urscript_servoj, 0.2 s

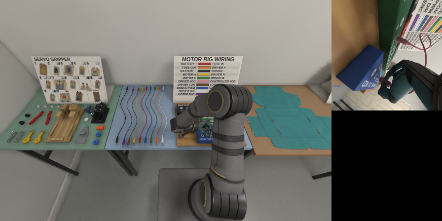R joints 6 39 26 127 -84 86 87, 357 -89 69, -46 -79 -42, 88 -48 -6, 2, tips 16 28 91, 16 46 92, 6 38 52. Torso joints 557. Base. Head 0 52. Camera 15 159 702, 62 0 -79, 0 -100 0
servoj([0.1056, 0.6871, 0.4539, 2.2108, -1.4709, 1.5030, 1.5203])
rq_move(249)
set_thumb([0.016, 0.028, 0.091])
set_index([0.016, 0.046, 0.092])
set_middle([0.006, 0.038, 0.052])
set_torso([0.557])
set_base([0.000, 0.000, 0.0000])
set_head([-0.0007, 0.9068])

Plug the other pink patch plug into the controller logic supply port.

servoj([0.1463, 0.6371, 0.4702, 2.2579, -1.4839, 1.4112, 1.6043])
rq_move(254)
set_thumb([0.018, 0.044, 0.082])
set_index([0.019, 0.030, 0.080])
set_base([0.000, 0.000, 0.0001])
